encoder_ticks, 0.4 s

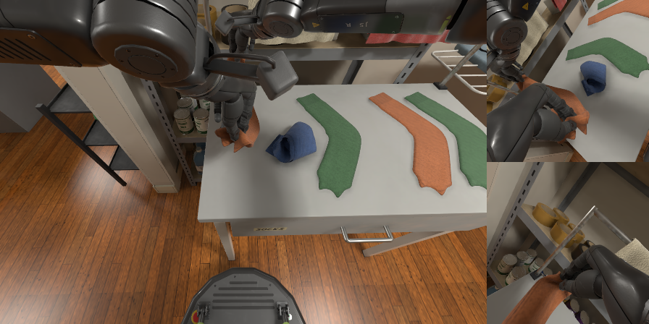R joints 129 17 -118 81 -105 32 -124, 673 17 998, 31 16 -94, 84 42 35, 0, tips 16 42 126, 22 54 127, 7 51 127, -12 47 122, -27 49 110. L joints 130 31 -93 122 88 -72 67, 402 12 994, -5 2 -100, -87 48 5, 0, tips 15 -39 125, 23 -51 126, 7 -51 126, -12 -47 122, -27 -49 109. Torso joints 181. Base. Head 0 46. Camera 155 0 1252, 57 0 -82, 0 -100 0
3512,2241,704,2971,857,2412,643,0,16,42,126,22,54,127,7,51,127,-12,47,122,-27,49,110,3533,2396,989,3440,3052,1233,2815,0,15,-39,125,23,-51,126,7,-51,126,-12,-47,122,-27,-49,109,181,0,0,2048,2047,2568

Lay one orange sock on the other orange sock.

3512,2245,703,2972,857,2410,641,0,19,81,105,19,32,116,5,38,119,-12,47,122,-27,49,110,3533,2391,988,3437,3052,1232,2816,0,20,-76,105,18,-29,115,5,-40,120,-12,-47,122,-27,-49,109,181,1,-35,2048,2047,2568
